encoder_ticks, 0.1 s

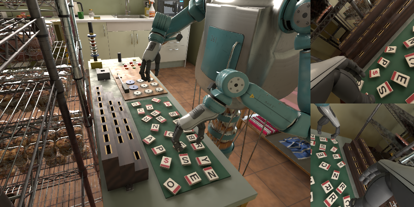R joints 42 40 -50 136 42 -86 36, 368 -100 197, -6 1 -100, 80 59 -4, 48, tips 15 15 125, 21 78 126, 4 78 125. L joints -4 24 -15 137 7 -90 23, 352 220 103, -7 5 -100, -100 6 7, 48, tips 15 -15 125, 21 -78 126, 4 -78 125. Torso joints 353. Base. Camera 597 563 501, -30 -79 -53, -94 33 3
2527,2507,1478,3597,2529,1068,2455,48,15,15,125,21,78,126,4,78,125,2008,2323,1877,3606,2127,1022,2312,48,15,-15,125,21,-78,126,4,-78,125,353,0,0,2048

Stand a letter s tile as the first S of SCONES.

2504,2541,1472,3591,2586,1148,2350,40,15,19,125,21,73,126,4,73,125,1991,2327,1874,3585,2125,1067,2306,40,15,-19,125,21,-73,126,4,-73,125,353,0,0,2048
